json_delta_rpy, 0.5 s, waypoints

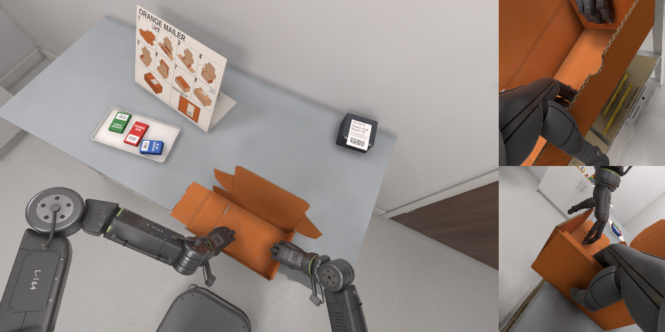R 498 -108 34, -1 17 -98, -3 98 17, 11, tips 13 31 102, 18 54 105, 3 55 104, -10 57 101, -23 53 92. L 439 75 23, -15 7 -99, -91 37 17, 81, tips 13 10 103, 18 -89 104, 4 -91 105, -11 -90 102, -24 -88 86. Base. Camera 419 -19 851, 35 16 -92, 47 -88 2

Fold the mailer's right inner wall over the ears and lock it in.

{"right": {"position": {"x": 1.3, "y": -0.3, "z": 3.3}, "rotation": {"roll": 0.2, "pitch": -0.1, "yaw": 0.0}, "grip": 0.00, "thumb": {"thumb_x": 3.5, "thumb_y": 27.6, "thumb_z": -13.5}, "index": {"index_x": -1.6, "index_y": -21.1, "index_z": -6.7}, "middle": {"middle_x": -0.1, "middle_y": -8.8, "middle_z": -1.8}, "ring": {"ring_x": 0.0, "ring_y": -3.6, "ring_z": 0.0}, "little": {"little_x": 0.0, "little_y": -1.6, "little_z": -0.6}}, "left": {"position": {"x": -0.6, "y": 1.1, "z": -9.2}, "rotation": {"roll": 0.7, "pitch": 2.3, "yaw": 0.2}, "thumb": {"thumb_x": 0.1, "thumb_y": 0.0, "thumb_z": 0.0}, "index": {"index_x": -0.1, "index_y": -0.2, "index_z": 0.2}, "middle": {"middle_x": -2.7, "middle_y": -11.4, "middle_z": -2.0}, "little": {"little_x": 0.0, "little_y": 0.1, "little_z": 0.0}}, "base": {"forward": 0.1, "left": -0.1, "turn_left": 0.0}}
